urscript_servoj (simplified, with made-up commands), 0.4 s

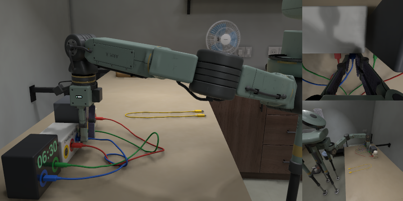R joints -50 105 87 80 77 94 -30, 807 90 52, 3 0 -100, -1 -100 0, 16. Torso joints 561. Base. Camera 561 814 354, 8 -96 -26, -100 -8 0
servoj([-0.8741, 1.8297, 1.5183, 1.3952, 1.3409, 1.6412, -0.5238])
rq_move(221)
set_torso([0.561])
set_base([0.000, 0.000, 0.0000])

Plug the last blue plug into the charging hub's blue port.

servoj([-0.8747, 1.8276, 1.5177, 1.3952, 1.3541, 1.6196, -0.5275])
rq_move(255)
set_base([0.000, 0.000, 0.0001])
